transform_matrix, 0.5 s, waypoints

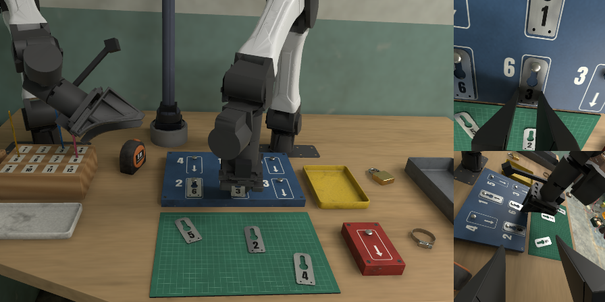R 252 -42 175, 19 83 -53, 81 18 56, 75. L 279 161 32, -1 0 -100, 8 100 0, 29. Camera 929 66 478, -87 9 -48, 7 100 5
right matrix: -0.563 0.805 0.186 0.252 0.530 0.179 0.829 -0.042 0.635 0.565 -0.527 0.175; gripper: 0.075
left matrix: -0.997 0.079 -0.007 0.279 0.079 0.997 0.000 0.161 0.007 -0.001 -1.000 0.032; gripper: 0.029

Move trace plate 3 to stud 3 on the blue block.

left matrix: -0.997 0.073 -0.006 0.270 0.073 0.997 0.000 0.161 0.006 -0.001 -1.000 0.032; gripper: 0.024
